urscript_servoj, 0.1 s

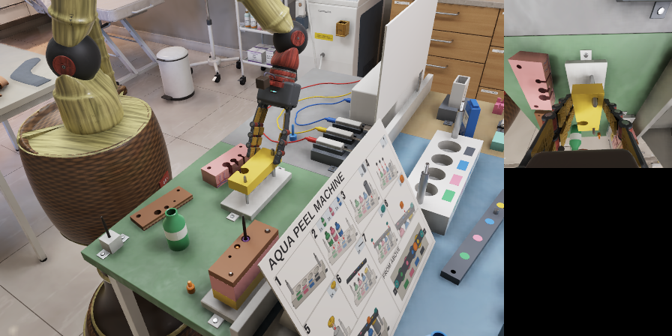R joints -10 19 29 96 -33 56 -37, 525 -35 975, -15 -48 -86, 95 -33 1, 55. Torso joints 264. Base. Camera 743 -865 1569, -24 77 -60, 97 24 -7
servoj([-0.1787, 0.3244, 0.5053, 1.6836, -0.5696, 0.9728, -0.6463])
rq_move(148)
set_torso([0.264])
set_base([0.000, 0.000, 0.0000])

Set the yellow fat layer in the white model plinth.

servoj([-0.1789, 0.3308, 0.5108, 1.6824, -0.5743, 0.9649, -0.6384])
rq_move(168)
